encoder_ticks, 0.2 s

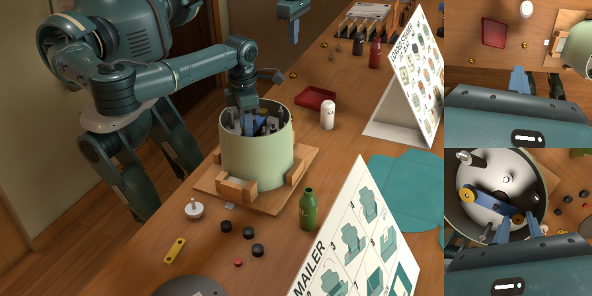R joints 95 28 -96 100 -86 85 30, 444 -80 166, 0 0 -100, 66 -75 0, 34. L joints 107 59 -95 109 -78 97 -139, 425 268 257, -1 0 -100, -16 -99 0, 0. Torso joints 393. Base. Camera 882 -836 761, -45 66 -60, 86 50 -10
3128,2369,951,3190,1065,3018,2394,34,3265,2715,973,3283,1157,3152,470,0,393,0,0,2048

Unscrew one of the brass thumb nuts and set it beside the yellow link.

3129,2370,949,3191,1066,3016,2742,34,3265,2715,973,3283,1157,3152,470,0,393,0,0,2048
